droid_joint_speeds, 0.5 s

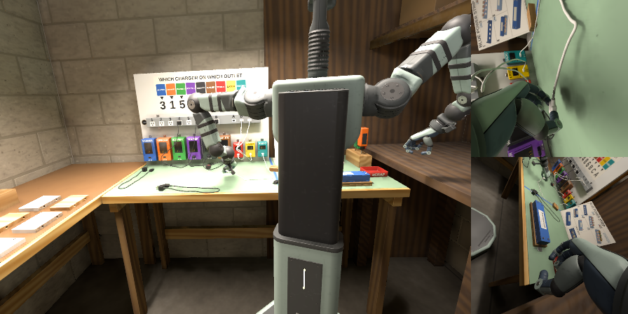R joints 152 36 -46 117 -37 -34 -103, 333 -378 174, 0 0 -100, 42 91 0, 14, tips 14 21 90, 14 58 91, 5 37 62, -9 33 55. L joints 132 80 -36 122 -56 42 -148, 309 481 35, 20 63 -75, -95 30 0, 6, tips 14 -25 90, 16 -50 92, 6 -37 56, -9 -35 49. Torso joints 830. Base. Camera -820 -64 447, 89 38 -25, 38 -92 -5

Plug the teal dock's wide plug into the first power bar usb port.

[0.00, 0.00, -0.01, 0.01, 0.00, 0.00, -0.01, 0.82, 0.000, 0.000, 0.000, 0.000, 0.000, 0.000, 0.000, 0.000, 0.000, 0.000, 0.000, 0.000, 0.53, -0.89, -1.19, 0.32, -0.47, -0.61, 0.35, 1.00, -0.001, 0.010, 0.010, -0.001, -0.007, 0.012, 0.000, -0.003, -0.004, 0.000, -0.003, -0.005, 0.001, 0.000, 0.000, 0.000]
